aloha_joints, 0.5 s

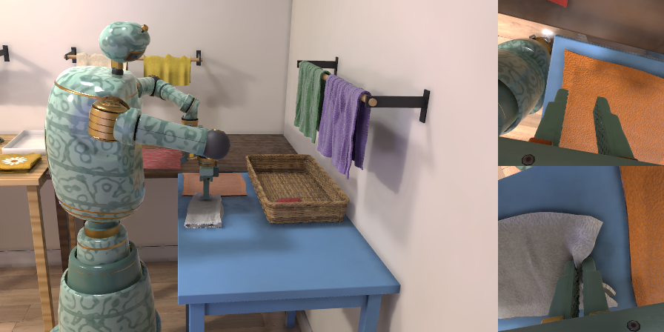R joints 88 7 -104 101 105 -95 130, 377 21 29, -1 -3 -100, 9 100 -3, 6. L joints 80 77 -86 139 108 -101 3, 329 297 101, 0 0 -100, 100 -1 0, 29. Torso joints 297. Base. Camera 253 -1606 715, 16 93 -33, 99 -16 4
[1.398, 1.337, -1.494, 2.423, 1.882, -1.766, 0.059, 0.26, 1.527, 0.126, -1.812, 1.757, 1.832, -1.658, 2.272, 0.06, 0.297, 0.000, 0.000, 0.000]

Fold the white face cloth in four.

[1.398, 1.337, -1.494, 2.423, 1.882, -1.766, 0.059, 0.26, 1.561, 0.339, -1.725, 1.987, 1.793, -1.581, 2.230, 0.06, 0.297, 0.000, 0.000, 0.000]
